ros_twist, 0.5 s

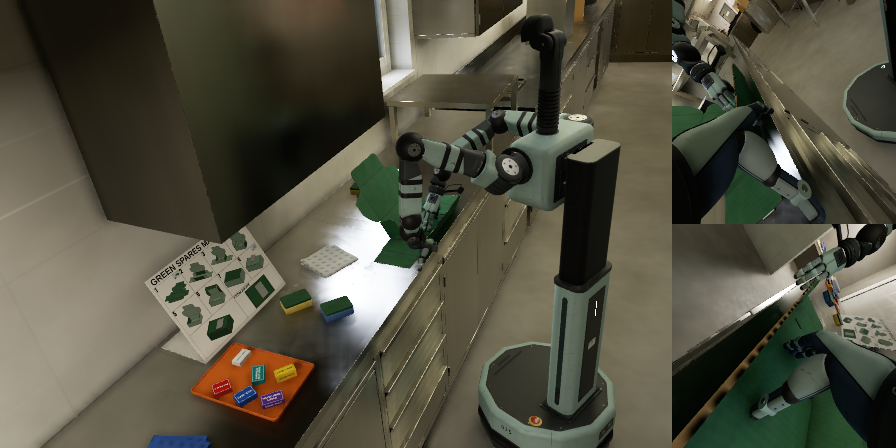R 439 141 912, 13 7 -99, -36 93 2, 81, tips 11 -11 103, 17 88 105, 3 90 104, -10 92 101. L 264 356 917, -1 0 -100, -36 93 1, 81, tips 13 31 89, 18 -110 89, 4 -111 90, -11 -111 87. Base. Camera -848 1483 1975, 72 -50 -48, -62 -77 -14

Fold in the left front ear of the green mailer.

right_twist: {linear: {x: -0.001, y: 0.001, z: 0.000}, angular: {x: 0.00, y: 0.00, z: 0.00}}
right_gripper: {position: 0.081}
right_thumb: {thumb_x: 0.000, thumb_y: -0.005, thumb_z: -0.002}
right_index: {index_x: -0.002, index_y: 0.003, index_z: -0.002}
right_middle: {middle_x: 0.000, middle_y: 0.004, middle_z: 0.000}
right_ring: {ring_x: 0.000, ring_y: 0.000, ring_z: 0.000}
left_twist: {linear: {x: 0.137, y: -0.005, z: 0.001}, angular: {x: 0.00, y: 0.00, z: 0.00}}
left_gripper: {position: 0.081}
left_thumb: {thumb_x: 0.000, thumb_y: 0.000, thumb_z: 0.000}
left_index: {index_x: 0.000, index_y: 0.000, index_z: 0.000}
left_middle: {middle_x: 0.000, middle_y: 0.000, middle_z: 0.000}
left_ring: {ring_x: 0.001, ring_y: 0.000, ring_z: 0.002}
cmd_vel: {linear: {x: 0.000, y: 0.000}, angular: {z: 0.000}}
